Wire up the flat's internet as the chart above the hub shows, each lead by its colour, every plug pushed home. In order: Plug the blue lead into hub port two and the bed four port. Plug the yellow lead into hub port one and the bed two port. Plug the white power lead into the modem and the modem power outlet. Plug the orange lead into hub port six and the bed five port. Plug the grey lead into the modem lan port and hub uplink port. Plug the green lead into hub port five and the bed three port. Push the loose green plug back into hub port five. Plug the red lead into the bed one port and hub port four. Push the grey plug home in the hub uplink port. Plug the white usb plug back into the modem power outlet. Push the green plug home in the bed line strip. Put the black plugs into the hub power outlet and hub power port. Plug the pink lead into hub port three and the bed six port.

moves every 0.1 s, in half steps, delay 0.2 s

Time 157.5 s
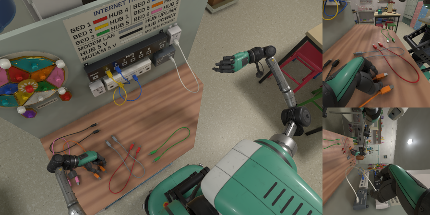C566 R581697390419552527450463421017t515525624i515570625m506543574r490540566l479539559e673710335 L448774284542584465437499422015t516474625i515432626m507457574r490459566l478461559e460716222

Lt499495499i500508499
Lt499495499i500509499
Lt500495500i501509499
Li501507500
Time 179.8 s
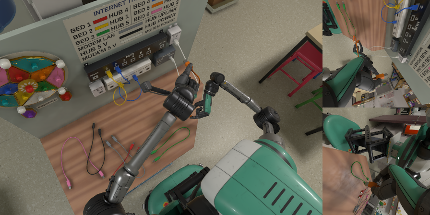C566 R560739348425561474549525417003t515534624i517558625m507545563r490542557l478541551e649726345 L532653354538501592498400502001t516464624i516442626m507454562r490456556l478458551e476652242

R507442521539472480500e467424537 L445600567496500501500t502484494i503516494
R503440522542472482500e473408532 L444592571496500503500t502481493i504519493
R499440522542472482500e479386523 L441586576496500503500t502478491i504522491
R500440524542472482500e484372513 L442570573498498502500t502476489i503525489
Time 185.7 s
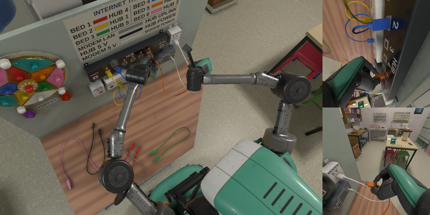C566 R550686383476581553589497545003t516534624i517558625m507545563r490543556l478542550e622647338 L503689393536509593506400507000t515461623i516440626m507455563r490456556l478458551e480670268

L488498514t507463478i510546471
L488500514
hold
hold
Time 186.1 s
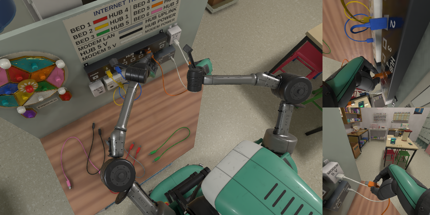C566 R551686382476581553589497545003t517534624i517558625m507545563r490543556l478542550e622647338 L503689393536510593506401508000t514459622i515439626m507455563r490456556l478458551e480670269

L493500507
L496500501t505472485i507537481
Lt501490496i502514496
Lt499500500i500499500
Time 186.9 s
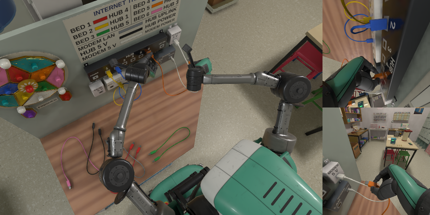C566 R550686383476581553589497545003t517534624i517558625m507545563r490543556l478542550e622647338 L503689393535509593506400507001t513462623i515436626m507455563r490456556l478458551e480670268

Lt502508501i500497500m500501505r500500503
Li500499500m500501504r500501505l501502505
Li500501500m499501507r500504505l501501504
L502498498r500502506l501502504
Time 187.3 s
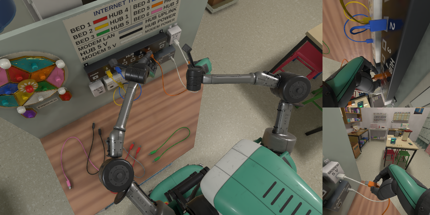C566 R550686383476581553589497545003t517534624i517558625m507545563r490543556l478542550e622647338 L502689393535509593506400507010t515469624i515433626m507456567r490457559l478460552e480670268

L498498486i500502500m499500505r500500503l500501505
L494496473m500500502r500499503
L491496455m500500502r500500502
L489496443m500499502
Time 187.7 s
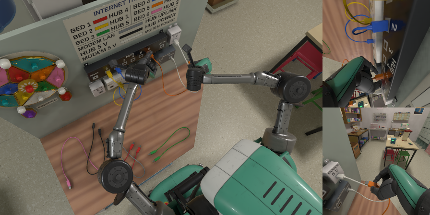C566 R550686383476581553589497545003t517534624i517558625m507545563r490543556l478542550e622647338 L502689391535509593506400507010t515471624i515435626m506457573r490459564l478462559e478669265

L488494433r500501501
L487492425
L486494421e469490426
L486494421
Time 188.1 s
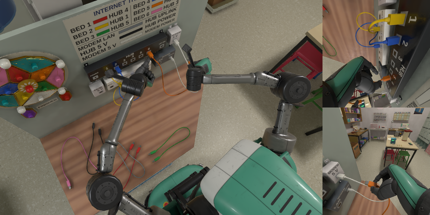C566 R550686383476581553589497545003t517534624i517558625m507545563r490543556l478542550e622647338 L500688377535509593506400507010t515471624i515435626m506456574r490460566l478461560e470668253

L493494426499504494500
L500498433498506486500
L509504442496512472500
R496502499 L514506445496516458500
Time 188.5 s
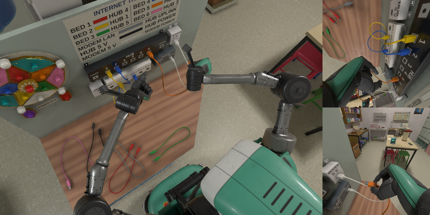C566 R550686383476581553589497545003t517534624i517558625m507545563r490543556l478542550e622647338 L498687362537507593502400507010t515471624i515435626m506456574r490460566l478461560e465669238

R477516495 L505504443498516450500
R454534491500502498500 L492500436500514447500t500503501i500497500
R438546489 L473500431503510451500t500505501i500495500
R429552488502502498500 L459500429506508457500
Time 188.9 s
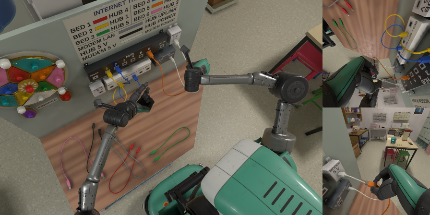C566 R546689382477581553589497545003t517534624i517558625m507545563r490543556l478542550e617648339 L500687349546495589471405510011t515471624i515435626m506456574r490460566l478461560e459680228

R430554490 L451502431505504465500
R432554490 L449502431504500471500
R434554490500500500500 L449504433504498475500
R431556488 L447506433505496479500
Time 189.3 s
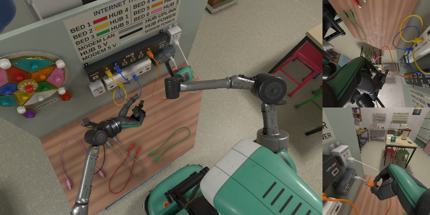C566 R531701380478581554590495544003t517534624i517558625m507545563r490543556l478542550e601653339 L490687334545480587447415508017t515475625i515431626m506456575r490460566l478461560e458690212

R422562492 L445506433502496488500
R414566495500498502500 L448506435501496492500
R417560502501496504500 L455506446
R427546513e437562483 L468506460500498500500
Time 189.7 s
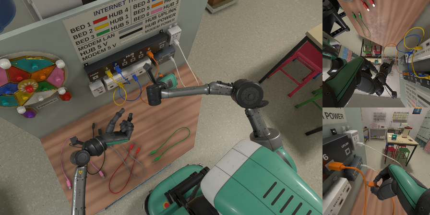C566 R515714378478582554590495543003t517534624i517558625m507545563r490543556l478542550e584662336 L479688320539474588438421505017t515475625i515431626m506456575r490460566l478461560e462694198

R445528524t502528488i505471486e454560491 L483502480
R462514530498498502500e469550493 L495500495
R481504523
hold
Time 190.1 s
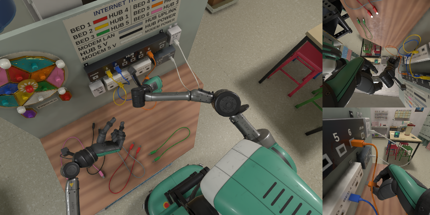C566 R502721382477582553589496545003t516534624i516558625m507545563r490543556l478542550e573674333 L474689315538474589438422504017t515475625i515431626m506456575r490460566l478461560e463694194

hold
hold
hold
hold
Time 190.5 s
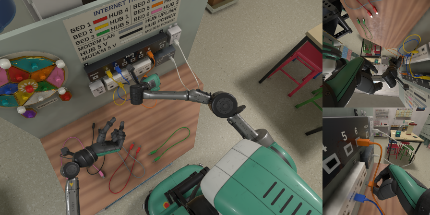C566 R502721383476581553589497545003t516534624i516558625m507545563r490543556l478542550e573675333 L474689315538474589438421504017t515475625i515431626m506456575r490460566l478461560e463694194

hold
hold
R500500500
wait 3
R497500505500494500500
R493498507500488498500e507504509
R493498507500486498500e512508514
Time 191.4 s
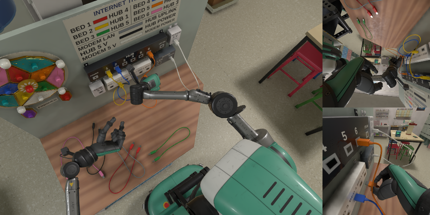C566 R501721384476581553589497546003t516534624i516558625m507545563r490543556l478542550e573675333 L474689315538474589438421504017t515475625i515431626m506456575r490460566l478461560e463694194

R493498507498488498500e510506511
R495496505498492500500e505504507
Re505502503 L502500500
hold
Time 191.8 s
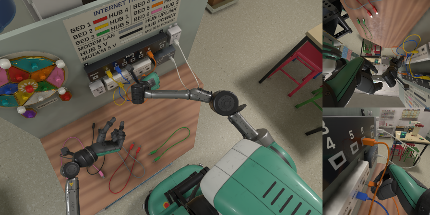C566 R500721385472582550584496553003t516534624i516558625m507545563r490543556l478542550e575676335 L474689315538474589438421504017t515475625i515431626m506456575r490460566l478461560e463694194

hold
hold
hold
hold
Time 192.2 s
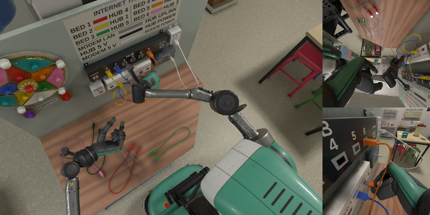C566 R500721385472582549584497554003t516534624i516558625m507545563r490543556l478542550e575676335 L475689315538474589438421504017t515475625i515431626m506456575r490460566l478461560e463694194

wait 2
R500500502502500502500 L500500500
R500500502502498502500
R497500507502498502500e503510506
R495498509e498512502
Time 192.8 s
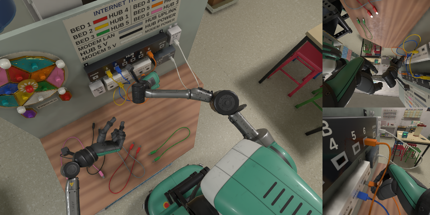C566 R499721385471582550584497554003t516534624i516558625m507545563r490543556l478542550e575676335 L475689315538474589438421504017t515475625i515431626m506456575r490460566l478461560e463694194

R496500511e494516501
R493498509e496514499
R495500509
R497500505
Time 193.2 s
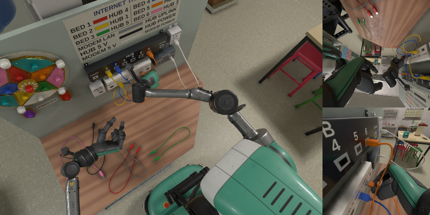C566 R498721387470581550584497555003t515534624i516558625m507545563r490543556l478542550e574679336 L475689315538474589438421504017t515475625i515431626m506456575r490460566l478461560e463694194

hold
hold
R495500505t504533485i507466482
R491498509t506540478i509459474e491514495
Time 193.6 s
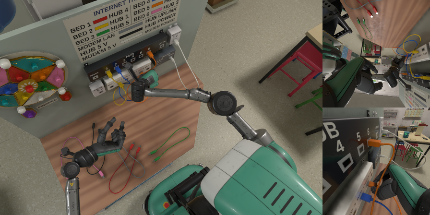C566 R498721388470581550584497555002t515534624i516559626m507545563r490543556l478542550e574680335 L475689315538474589438421504017t515475625i515431626m506456575r490460566l478461560e463694194

R489498510t506541477i509458473e491514493
R489500510i510457472e491514493
R489500510e491514493
R490502512e491514493
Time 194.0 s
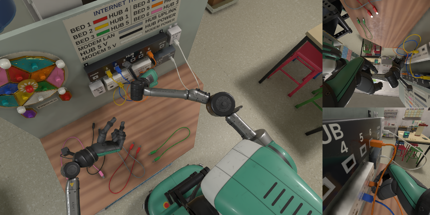C566 R497720389470581550584497555001t514536623i516560626m507545563r490543556l478542550e572682334 L475689315538474589438421504017t515475625i515431626m506456575r490460566l478461560e463694194

R488502516e491514491
R486502516
R488502516
hold
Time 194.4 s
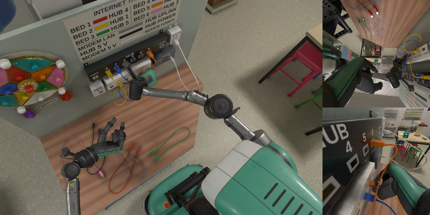C566 R496720389471582550584497554000t511538622i515562626m507545563r490543556l478542550e570685333 L475689314539474589438421504017t515475625i515431626m506456575r490460566l478461560e463694194

hold
hold
R497502507
R500502502t510535481i510455474
R500502502t508526488i508462481m500500502r500499502l500499501
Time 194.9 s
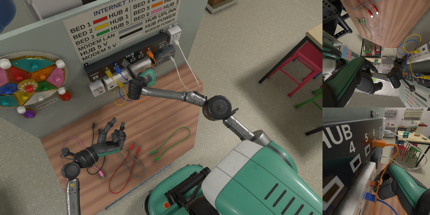C566 R496720389471581550584497554000t510539622i515563626m507545563r490543556l478542550e570685333 L475689314538474589438421504017t515475625i515431626m506456575r490460566l478461560e463694194

Rt505507498i503484494m500500504r500499504l501499503
Rt503492502i500500499m500498508r500496507l501498508
Rt504490502i500503499m500499509r500498508l501498505
Rt504491502l500499503
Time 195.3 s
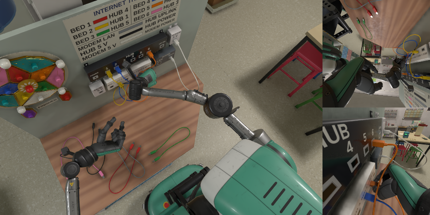C566 R496720389471581551584497554002t512537623i515562626m507544566r490542559l478541552e571684334 L475689315538474589438421504017t515475625i515431626m506456575r490460566l478461560e463694194

Rt502495501i500502500l500500502
Rt500499500m499500502l500500502
R501496496t499499500r500500501 L502504498
R512478484497500505500i500499500m500500501l500500501 L499530496500498498500
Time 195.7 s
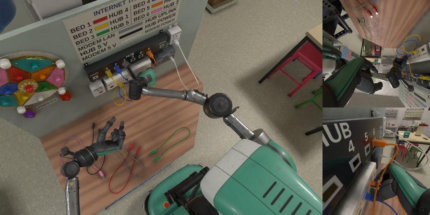C566 R496721390470581550584497555010t516529624i515565625m507543573r490540565l478539558e571684334 L474689315538474589438421504017t515475625i515431626m506456575r490460566l478461560e463694194

R526456470491502509500t499495500i500502500 L500554498499496492500
R539438464481506521500t500495500i500504500 L501552510499488478500
R549432462471508533500 L506536523498480462500
R558428467466508540500e594452547 L502528530495474454500
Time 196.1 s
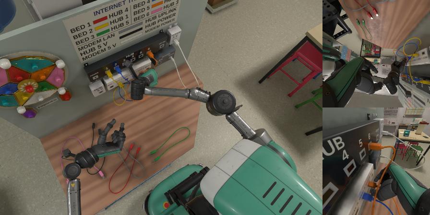C566 R499715385467582547584503554013t515527624i515566625m506543574r490540566l478539559e578679339 L474697315535473590435424503017t515475625i515431626m506456575r490460566l478461560e464695192

R565430472464510542500e602440535 L497528531491470453500
R569432477464510542500e608450530 L490532528487470453500
R574434481464510542500e610476530 L487538524485470454500
R579438486462508542500 L485550520483468456500
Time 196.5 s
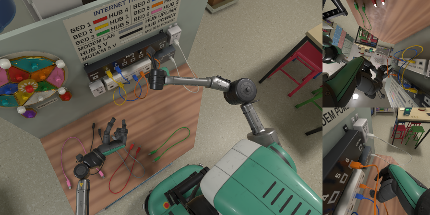C566 R510701378446578531581539544017t515524624i515570625m507543575r490540566l478539559e599669348 L473703322508470595415449491017t515475625i515431626m506456575r490460566l478461560e464697191

R582442494462508540500 L485560519479468457500
R583446502462510540500 L484566513478468459500
R584448506462510542500 L485572508476468461500
R586452509464510542500 L486582502472470462500
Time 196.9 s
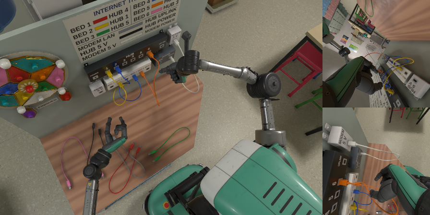C566 R525688375426565517567570525017t515524624i515570625m507543575r490540566l478539559e622671353 L468715326478485596406476475017t515475625i515431626m506456575r490460566l478461560e464698192

R585458513466508540500 L490584498472470464500
R569468514471506533500 L493570495475476471500
R550478513478504526500 L497554494481482479500
R540482510483504521500 L495544495483486484500
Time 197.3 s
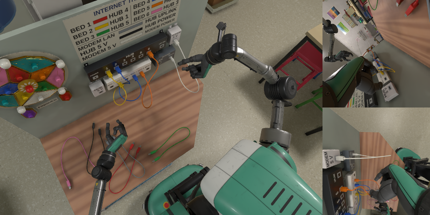C566 R542678377411544509544590500017t515524624i515570625m507543575r490540566l478539559e642678352 L465733326457512589410494457017t515475625i515431626m506456575r490460566l478461560e464700193

R540482508485504519500 L497546492483486484500
R533486507486504514500 L501534496488490488500
R523492507489502510500 L506524497493492491500e504518499
R515494506493502507500 L501516496495494495500
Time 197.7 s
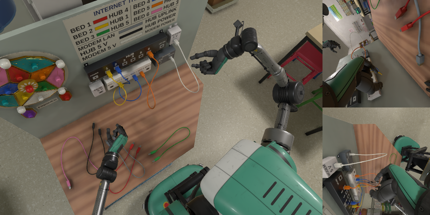C566 R550673379405531507530595488017t515524624i515570625m507543575r490540566l478539559e650682350 L464743324451529582414499449017t515475625i515431626m506456575r490460566l478461560e464702194

R511496504495502507500 L497516492493494495500
R510496502495500507500 L497512494495494495500
R513494504495500507500 L499514496495494495500
R515494506495502505500 L499516496495494497500
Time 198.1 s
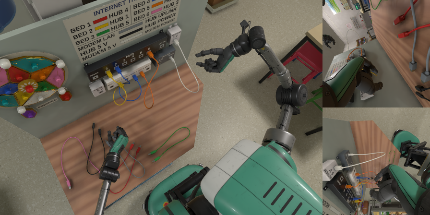C566 R553672380404526507525595482017t515524624i515570625m507543575r490540566l478539559e653683349 L464747323449535579416500446017t515475625i515431626m506456575r490460566l478461560e464705193

R515494504495502505500 L499514496493494497500e507526493
R512496502495502507500 L499514496493496495500e505522495
R512494502495500507500 L499514496495496495500e504514497
R513496504495500507500 L499514496495496495500e502510500
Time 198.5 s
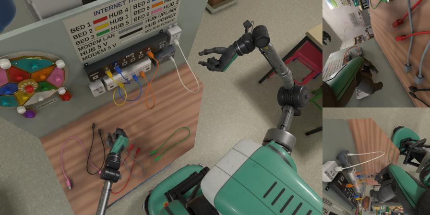C566 R556671381403522507520595478017t515524624i515570625m507543575r490540566l478539559e656684348 L464750322447540575418501442017t515475625i515431626m506456575r490460566l478461560e465709192

R513494506495502507500 L501514496495496495500e502508500
R515496504495502507500 L501516496493496495500
R532488509488504514500 L501528494489492492500
R560484521476506528500 L504552485478484485500
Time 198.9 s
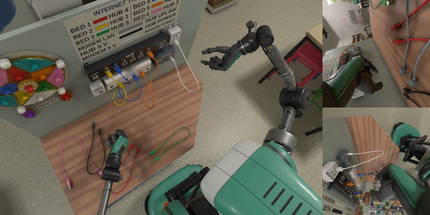C566 R559670382402518507515595474017t515524624i515570625m507543575r490540566l478539559e658686347 L464754321447545572420501440017t515475625i515431626m506456575r490460566l478461560e466711192

R575480531469508537500 L502558488475484484500
R574482531471508535500 L498548500482488487500
R558484526476506528500 L497530507489494492500
R543488520481504523500 L499514504
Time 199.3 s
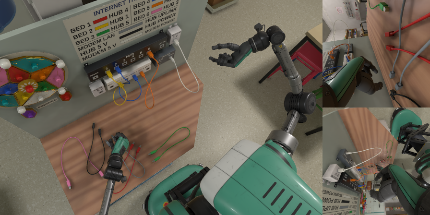C566 R571666387401499511495591458017t515524624i515570625m507543575r490540566l478539559e668690341 L464764319446559560426500433017t515475625i515431626m506456575r490460566l478461560e466717194

R526492512488502514500
R513498506
hold
hold
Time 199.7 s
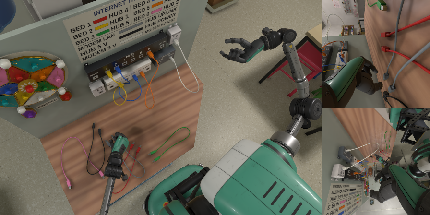C566 R579663390402487514482584448017t515524624i515570625m507543575r490540566l478539559e671691338 L464767320446562557427499432017t515475625i515431626m506456575r490460566l478461560e466718195

hold
hold
L497512496502498502500
L495524495503496504500
L497530496503496504500
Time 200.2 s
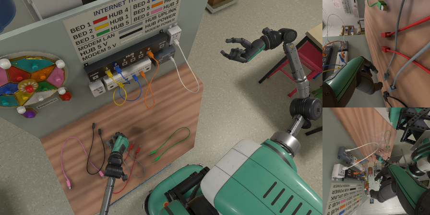C566 R579664390402487514482584448017t515524624i515570625m507543575r490540566l478539559e671691338 L464767320446562557427500431017t515475625i515431626m506456575r490460566l478461560e467719195

L498528498503496504500
L500524498
L500518498t500495500i500505500
L500510500t500493500i500507500
